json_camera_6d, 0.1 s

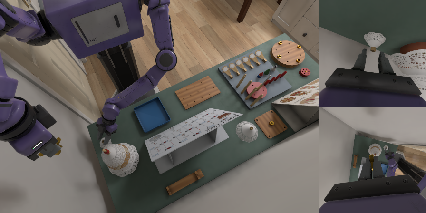R -245 91 396, -7 52 85, -77 -57 28, 10. L -301 176 939, -36 82 45, 83 50 -26, 36. Camera 973, -6 -39 -92
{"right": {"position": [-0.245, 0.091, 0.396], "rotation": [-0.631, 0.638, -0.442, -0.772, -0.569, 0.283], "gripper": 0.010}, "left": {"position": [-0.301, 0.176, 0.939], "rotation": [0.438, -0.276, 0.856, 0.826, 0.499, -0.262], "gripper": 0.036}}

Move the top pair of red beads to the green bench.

{"right": {"position": [-0.244, 0.091, 0.395], "rotation": [-0.631, 0.637, -0.442, -0.772, -0.569, 0.283], "gripper": 0.000}, "left": {"position": [-0.282, 0.148, 0.905], "rotation": [0.427, -0.282, 0.859, 0.836, 0.486, -0.256], "gripper": 0.036}}
